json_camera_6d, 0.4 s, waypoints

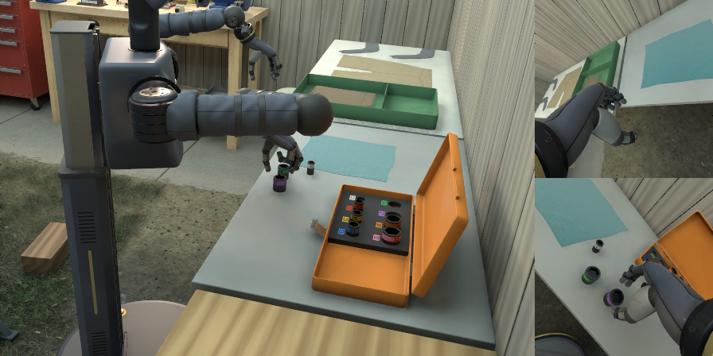R 36 -29 1567, -5 90 43, 99 1 10, 50, tips 15 15 124, 24 79 125, 6 79 125, -10 40 66, -22 39 60. L -12 -348 1903, -4 90 43, -97 7 -24, 60, tips 15 -9 124, 21 -84 126, 4 -85 125, -12 -85 122, -28 -87 109. Base. Camera 726, 5 -90 -44
{"right": {"position": [0.036, -0.029, 1.567], "rotation": [-0.086, -0.432, 0.898, 0.995, 0.010, 0.100], "gripper": 0.050, "thumb": [0.015, 0.015, 0.124], "index": [0.024, 0.079, 0.125], "middle": [0.006, 0.079, 0.125], "ring": [-0.010, 0.040, 0.066], "little": [-0.022, 0.039, 0.060]}, "left": {"position": [-0.012, -0.348, 1.903], "rotation": [0.243, 0.431, -0.869, -0.969, 0.068, -0.237], "gripper": 0.060, "thumb": [0.015, -0.009, 0.124], "index": [0.021, -0.084, 0.126], "middle": [0.004, -0.085, 0.125], "ring": [-0.012, -0.085, 0.122], "little": [-0.028, -0.087, 0.109]}, "base": [0.000, 0.000, 0.000]}

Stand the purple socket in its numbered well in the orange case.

{"right": {"position": [0.037, 0.000, 1.574], "rotation": [-0.086, -0.430, 0.899, 0.995, 0.008, 0.099], "gripper": 0.049, "thumb": [0.015, 0.015, 0.124], "index": [0.024, 0.079, 0.125], "middle": [0.006, 0.079, 0.125], "ring": [-0.010, 0.040, 0.066], "little": [-0.021, 0.039, 0.060]}, "left": {"position": [-0.012, -0.348, 1.903], "rotation": [0.243, 0.434, -0.868, -0.969, 0.071, -0.236], "gripper": 0.060, "thumb": [0.015, -0.009, 0.124], "index": [0.021, -0.084, 0.126], "middle": [0.004, -0.084, 0.125], "ring": [-0.012, -0.085, 0.122], "little": [-0.027, -0.086, 0.109]}, "base": [0.000, 0.000, 0.000]}
